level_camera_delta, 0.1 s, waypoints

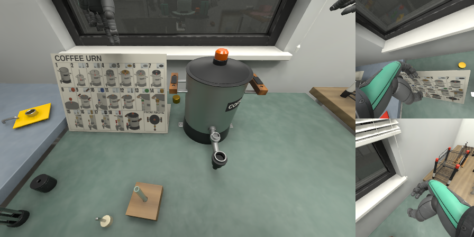R 394 35 401, -33 77 55, 91 11 40, 35, tips 15 22 125, 24 71 126, 7 72 125, -10 40 66, -21 39 60. L -189 110 435, 11 97 -22, 47 -25 -85, 44, tips 15 -17 124, 24 -76 125, 7 -76 125, -10 -40 66, -22 -39 59. Base. Head 2 30. Camera 1169, -1 72 69, 100 1 0

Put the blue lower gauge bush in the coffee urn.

R499499500t500500500i500500500m500500500r500500500l500500500 L453499524499535499499t500500500i500500500m500500500r500500500l500500500 B500500499
